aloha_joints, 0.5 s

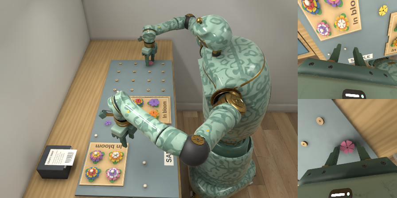R joints 99 79 -80 116 -128 111 30, 467 -395 31, 0 0 -100, -50 -87 1, 54. L joints 136 58 -108 102 145 -115 51, 532 319 140, -3 -1 -100, -48 -88 3, 39. Torso joints 149. Base. Camera 407 907 924, 4 -73 -68, -100 -4 -2
[2.382, 1.013, -1.882, 1.773, 2.537, -2.011, 0.893, 0.35, 1.726, 1.385, -1.398, 2.029, -2.231, 1.946, 0.531, 0.49, 0.149, 0.000, 0.000, 0.000]

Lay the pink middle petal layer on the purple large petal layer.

[2.382, 1.013, -1.882, 1.774, 2.537, -2.011, 0.893, 0.35, 1.741, 1.384, -1.390, 2.028, -2.233, 1.975, 0.520, 0.35, 0.149, 0.000, 0.000, 0.000]
